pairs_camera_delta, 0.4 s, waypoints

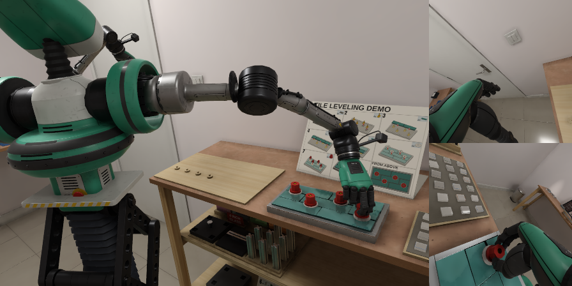R 412 181 828, 13 93 34, -6 35 -94, 19, tips 15 30 124, 24 66 125, 6 63 125, -10 40 60, -21 39 54. L -362 -287 1323, 14 93 33, -18 35 -92, 96, tips 15 12 123, 21 -106 124, 4 -106 125, -13 -107 122, -28 -104 102. Base. Camera 1412, -13 -93 -33

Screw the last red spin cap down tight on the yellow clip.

R: position x=+1 y=-2 z=+0 rotation rx=+0.3 ry=+5.3 rz=+1.8 grip=+5 thumb thumb_x=-1 thumb_y=-2 thumb_z=+0 index index_x=+0 index_y=+3 index_z=+0 middle middle_x=+0 middle_y=+3 middle_z=+0 ring ring_x=+0 ring_y=+0 ring_z=+2 little little_x=+0 little_y=+0 little_z=+1 | L: position x=+1 y=+0 z=+0 | base forward=+0 left=+0 turn_left=+0.0
